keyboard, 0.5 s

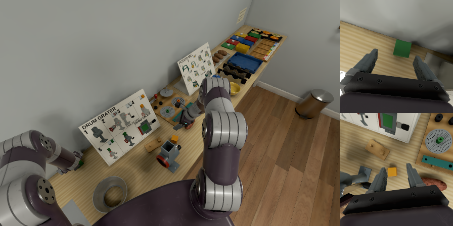R 44 774 540, -51 85 11, 23 1 97, 52. L -525 807 312, -49 82 29, 53 1 85, 94. Base. Camera 927, 0 78 63, 100 0 0

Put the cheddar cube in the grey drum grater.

R> d1 L> d1 B 3 5 -1.8
